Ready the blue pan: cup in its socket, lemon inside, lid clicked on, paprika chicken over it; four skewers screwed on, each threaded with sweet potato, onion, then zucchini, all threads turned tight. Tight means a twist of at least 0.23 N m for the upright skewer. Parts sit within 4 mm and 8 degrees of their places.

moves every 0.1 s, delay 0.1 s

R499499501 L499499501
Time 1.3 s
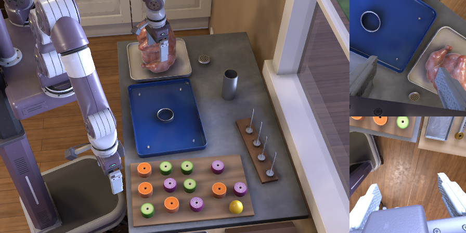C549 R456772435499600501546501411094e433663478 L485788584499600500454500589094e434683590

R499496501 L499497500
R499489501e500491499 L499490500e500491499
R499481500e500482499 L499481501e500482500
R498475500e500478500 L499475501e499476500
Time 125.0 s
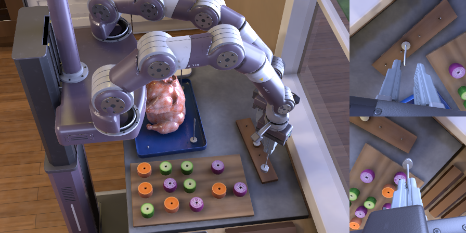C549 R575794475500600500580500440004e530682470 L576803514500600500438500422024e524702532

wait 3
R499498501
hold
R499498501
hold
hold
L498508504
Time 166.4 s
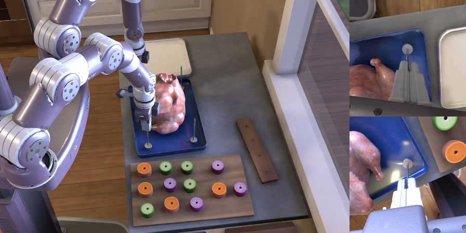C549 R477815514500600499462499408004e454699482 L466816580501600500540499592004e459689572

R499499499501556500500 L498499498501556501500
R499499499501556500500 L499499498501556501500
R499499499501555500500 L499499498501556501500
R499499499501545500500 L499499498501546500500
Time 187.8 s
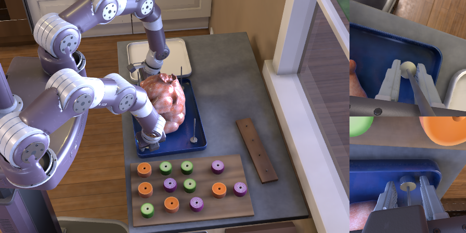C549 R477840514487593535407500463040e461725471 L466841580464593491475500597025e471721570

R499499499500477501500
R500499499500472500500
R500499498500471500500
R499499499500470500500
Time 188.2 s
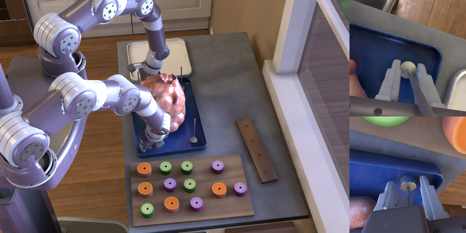C549 R477840514476593529424500435040e464728472 L466841580464593491475500597025e471721570

R499500498500472500500
R499499498500483500500
R499499499
hold
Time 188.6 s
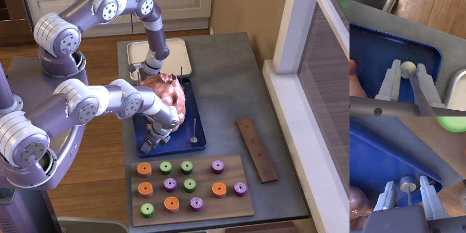C549 R477840513467593519448500414040e465732472 L466841580464593491475500597025e471721570

hold
R499499499501500499460
hold
hold
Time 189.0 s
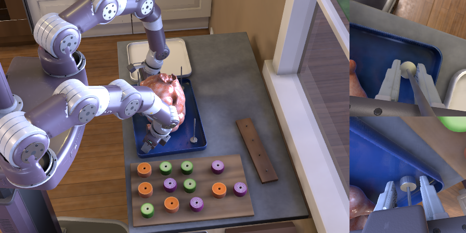C549 R477840513468593520448500414025e464732472 L466841580464593491475500597025e471721570

R499499499500501500500
R499499499500506500500
R499499499500512500500
R499499499500515500500
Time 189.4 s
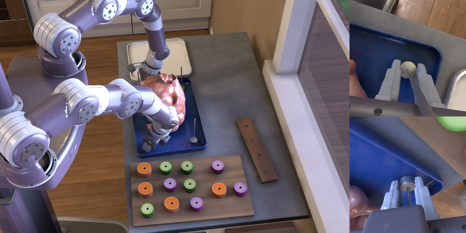C549 R477840513469593522443501418025e464730472 L466841580464593491475500597025e471721570

R499499499500515500500
R499499499500514500500
R499499499500514500500
R499499499500515500500
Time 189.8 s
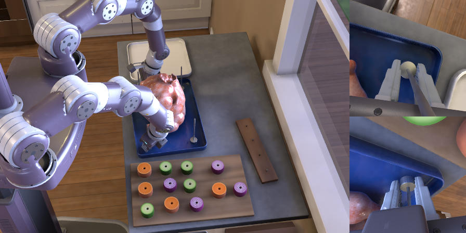C549 R477840513475593528427501432025e464728472 L466841580464593491475500597025e471721570

R499499499500515500500
R499499499500514501500
R499499499500514501500
R499499499500515500500
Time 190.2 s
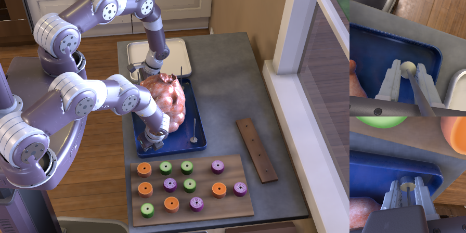C549 R477840513481593533413500450025e463726471 L466841580464593491475500597025e471721570

R499499499500514500500
R499499499500508500500
hold
hold
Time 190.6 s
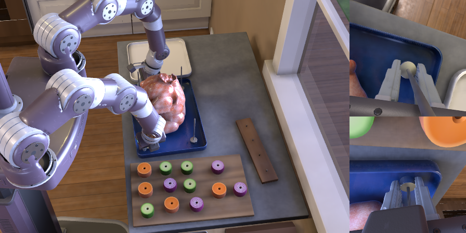C549 R477840513487593535407500464025e462725471 L466841580464593491475500597025e471721570

R499499499500500500515
hold
hold
hold
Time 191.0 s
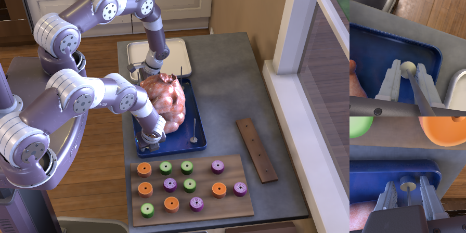C549 R477840514487593535407500464040e462725471 L466841580464593491475500597025e471721570

R499499498500498500500e498503497 Le501501500
R499499499500488500500
R499499499500477500500
R499499499500471500500
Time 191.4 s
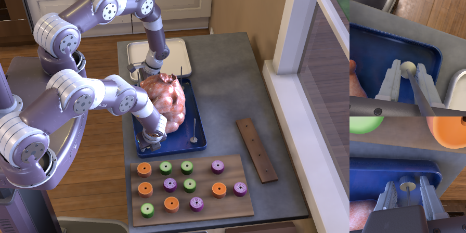C549 R476840514481593532414500449040e462726471 L466841580464593491475500597025e471721570

R499499499500470500500
R499499499500470500500
R499499499500473500500
R499499498500483500500
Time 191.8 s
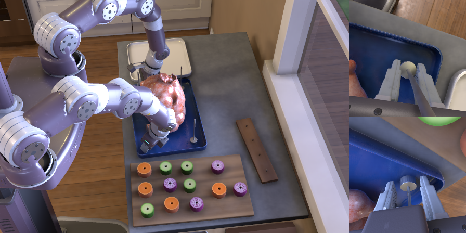C549 R477840513469593521444500417040e464731472 L466841580464593491475500597025e471721570

hold
hold
hold
R499499500500500500460
hold
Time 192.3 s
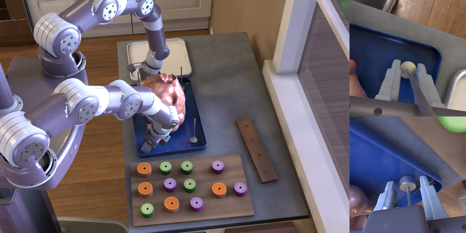C549 R477840513468593520448500414040e464732472 L466841580464593491475500597025e471721570

hold
hold
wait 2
R499499499501501500500
R499499499501506500500
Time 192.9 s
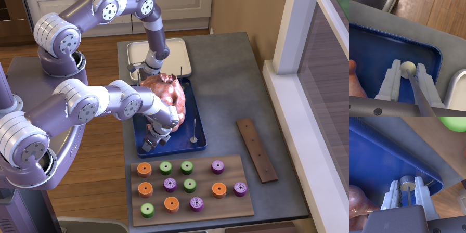C549 R476840513468593520448500414025e464732472 L466841580464593491475500597025e471721570

R499499499500512500500
R499499499500515500500
R499499499500515500500
R499499499500515500500
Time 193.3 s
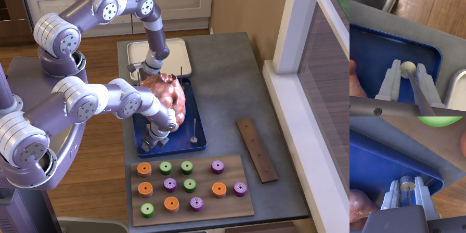C549 R476840513472592526432500426025e464730471 L466841580464593491475500597025e471721570

R499499499500514500500
R499499499500514500500
R499499499500515500500
R499499499500515500500
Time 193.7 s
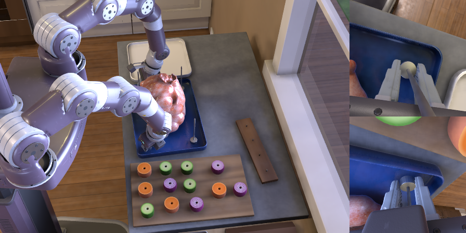C549 R477840513478592531418500443025e463727471 L466841580464593491475500597025e471721570

R499499499500515500500
R499499499500515500500
R499499499500514500500
hold
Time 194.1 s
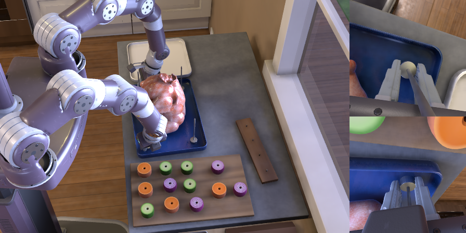C549 R477840514486593535408500462025e461725470 L466841580464593491475500597025e471721570

R499499499500503500500
hold
hold
R499499499500501500515
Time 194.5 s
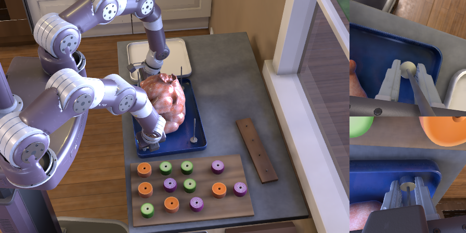C549 R477840514487593535407500464025e461725470 L466841580464593491475500597025e471721570

hold
hold
hold
R499499499500498500500
R499499499500487500500
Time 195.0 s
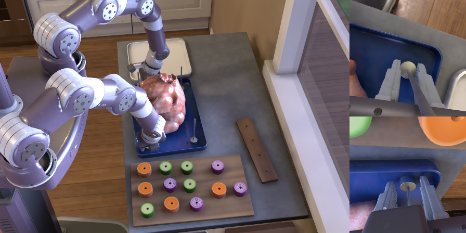C549 R476840514487593535407500464040e461725470 L466841580464593491475500597025e471721570

R499499498500477500500
R499499498500472500500
R499499498500470500500
R499499499500470500500
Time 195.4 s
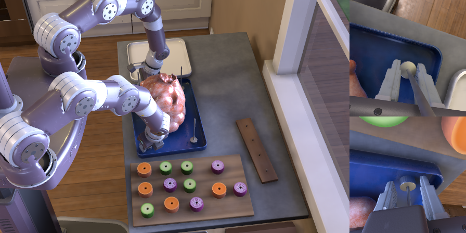C549 R476840513475593529424500435040e464728471 L466841580464593491475500597025e471721570

R500499499500473500500
R500499499500483500500
hold
R499499499
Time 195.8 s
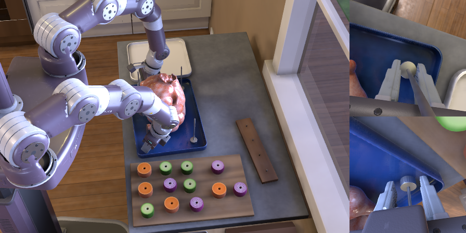C549 R477840513467593519449500414040e464732472 L466841580464593491475500597025e471721570

hold
R499499499500501500460
R499499499
R499499499501500500500
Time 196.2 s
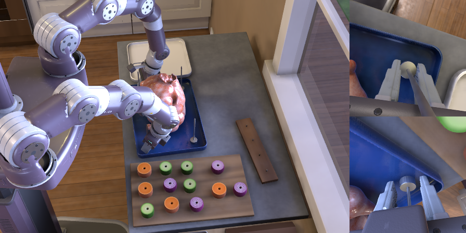C549 R477840513467593519448500415025e464732472 L466841580464593491475500597025e471721570

hold
hold
R499499499500505499500
R499499499500510500500
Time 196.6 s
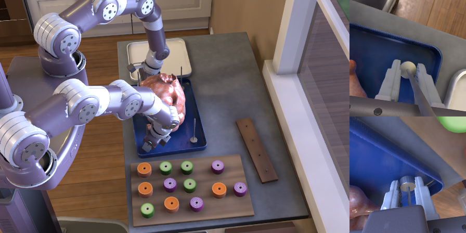C549 R477840513467592520447500415025e464732472 L466841580464593491475500597025e471721570

R499499499500512500500
R499499499500512500500
R499499498500512500500
R499499498500512500500
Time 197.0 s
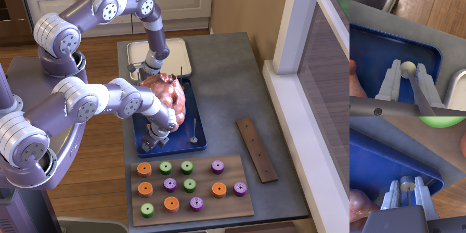C549 R477840513472593525434500425025e464729472 L466841580464593491475500597025e471721570

R499499498500508500500
hold
hold
R499499499500504501500
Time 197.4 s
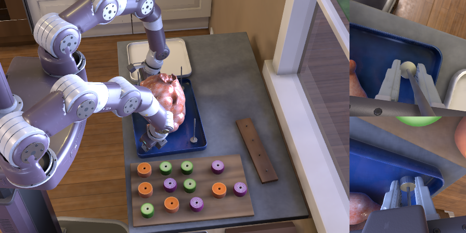C549 R477840513474592528428501431025e464728471 L466841580464593491475500597025e471721570

R499499499499508501500
R499499499499510501500
R499499499500510500500
R499499498
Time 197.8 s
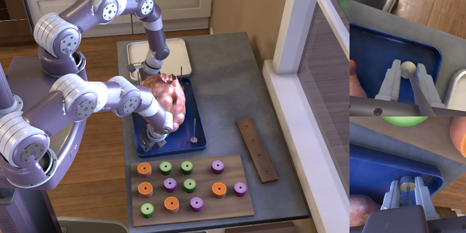C549 R477840513476592530421499439025e464727471 L466841580464593491475500597025e471721570

R499499498500502500500
hold
hold
R499499499500504500500
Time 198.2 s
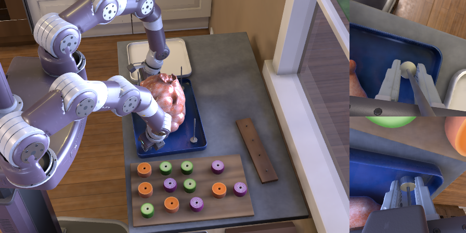C549 R477840513477592531419500441025e464727471 L466841580464593491475500597025e471721570

R499499498500508500500
R499499499500510500500
R499499499500510500500
hold
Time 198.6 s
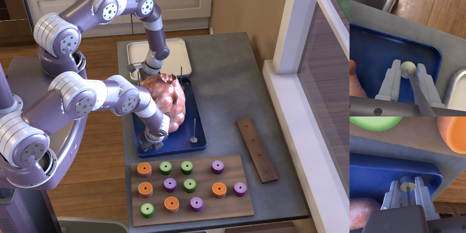C549 R477840513481592534413500451025e463726471 L466841580464593491475500597025e471721570

hold
hold
R498499499500506500500
R498499499500510500500
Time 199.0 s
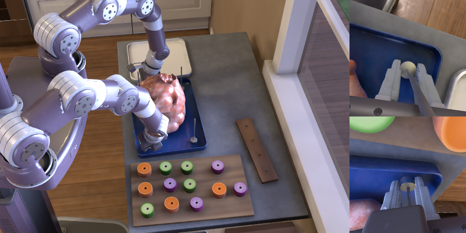C549 R477840513483592534411500455025e462726471 L466841580464593491475500597025e471721570

R498499499500512501500
R498499499500511501500
hold
R498500499500503500500
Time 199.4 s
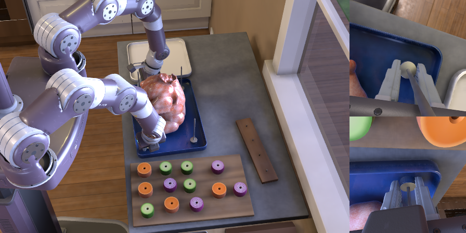C549 R477840513487592536406500467025e461725470 L466841580464593491475500597025e471721570

hold
hold
R499499499500500500500
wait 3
R499499499500500500515
hold
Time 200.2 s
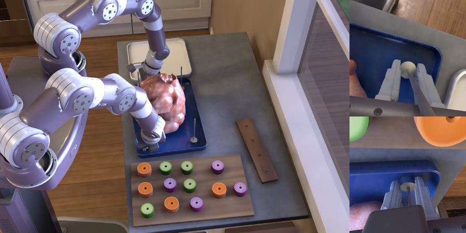C549 R477840513488593536405500467025e461725470 L466841580464593491475500597025e471721570

hold
hold
hold
R499500499500491500500
R498501499500478500500
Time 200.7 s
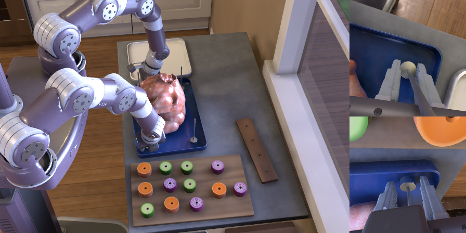C549 R477840513487593536406500466040e462725471 L466841580464593491475500597025e471721570

R498501499500471500500
R499500499500470500500
R499500499500471500500
R499501499500472500500
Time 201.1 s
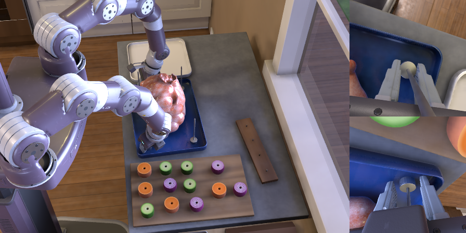C549 R476841513474592527428500431040e464730472 L466841580464593491475500597025e471721570

R499500499500480500500
hold
hold
hold
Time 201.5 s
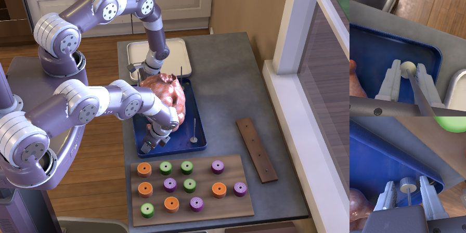C549 R476841513468592520445499416040e464732472 L466841580464593491475500597025e471721570

R499499499501500500460
hold
hold
R499499499500501499500
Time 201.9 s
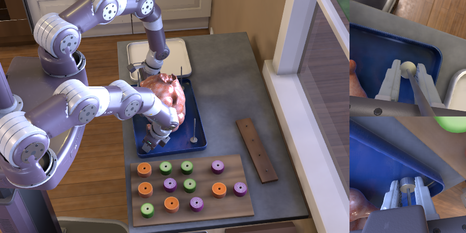C549 R476841513468592521446500416025e464732472 L466841580464593491475500597025e471721570

R499499499500506499500
R499499499500512500500
R499499499500515500500
R499499499500515500500
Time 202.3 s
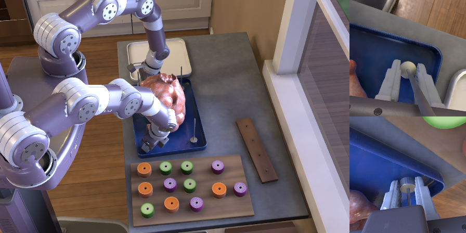C549 R476841514472593525435501424026e464730472 L466841580464593491475500597025e471721570

R499499499500515501500
R500499499500514501500
R500499498500509500500
hold
